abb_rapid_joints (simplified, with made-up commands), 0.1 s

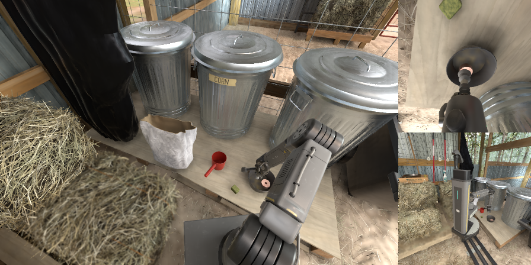R joints 46 69 15 101 109 -14 -68, 439 -235 137, 9 -5 -99, 99 13 8, 40. Torso joints 114. Base. Head -6 48. Camera 18 144 1038, 66 -7 -74, -10 -99 0
MoveAbsJ [45.5,68.7,15.1,101.4,109.2,-13.9,-68.3], v10, fine, tool0;
g_MoveTo 40.0;
Set_torso [114.1];
Set_base [0.0,0.0,0.0];
Set_head [-5.8,48.1];

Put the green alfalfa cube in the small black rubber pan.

MoveAbsJ [37.9,67.1,12.0,105.6,106.8,-10.9,-67.4], v400, fine, tool0;
